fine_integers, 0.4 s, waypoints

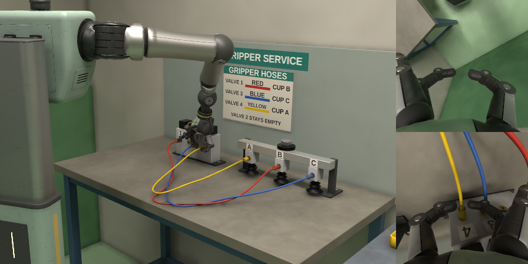R 550 -360 72, 14 18 -97, 41 88 22, 17, tips 0 -18 129, 23 101 131, 0 17 130, -23 98 133. L 382 400 232, 10 -9 -99, -40 91 -12, 21, tips 0 20 129, 23 -101 130, 0 -19 131, -23 -103 129. Base. Camera -1256 -940 645, 92 30 -25, 31 -95 0
54953,-36048,7170,6633,29581,3201,1726,0,-1800,12885,2303,10095,13072,0,1697,13046,-2303,9787,13334,38166,40046,23238,-6330,29956,-1583,2104,0,2002,12865,2303,-10144,13030,0,-1871,13055,-2303,-10259,12904,0,0,0

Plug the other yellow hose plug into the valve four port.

54344,-35724,8976,6636,29584,3200,2012,0,-1956,12918,2303,10310,12945,0,1866,13036,-2303,10285,12886,38252,40028,23205,-6332,29969,-1573,2141,0,2032,12875,2303,-10289,12933,0,-1834,13103,-2303,-10248,12937,0,0,0
